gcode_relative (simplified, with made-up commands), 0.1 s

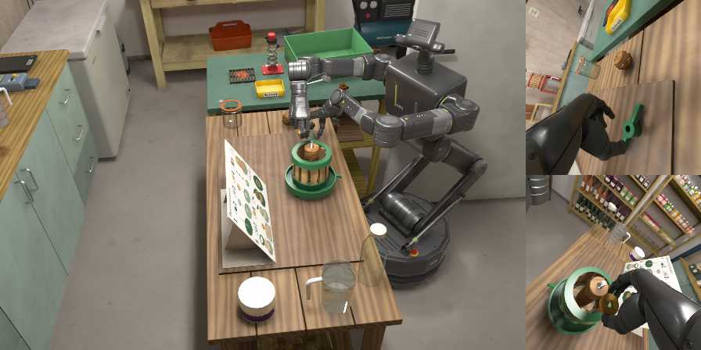R 582 -53 247, -1 0 -100, 50 87 0, 36, tips 15 20 125, 24 71 126, 7 71 125, -10 42 56, -22 42 51. L 429 -212 76, 32 12 -94, -34 94 0, 28, tips 15 -17 125, 15 -77 125, 7 -43 74, -10 -40 66, -22 -39 59. Base. Camera 1410 1124 1286, -36 -66 -66, -86 51 -4

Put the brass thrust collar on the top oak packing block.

T1 G91 G1 X-0.9 Y12.2 Z0.7 A0.0 B0.0 C0.0 S21.2
T2 G91 G1 X0.1 Y0.4 Z0.0 A0.0 B0.0 C0.0 S28.2
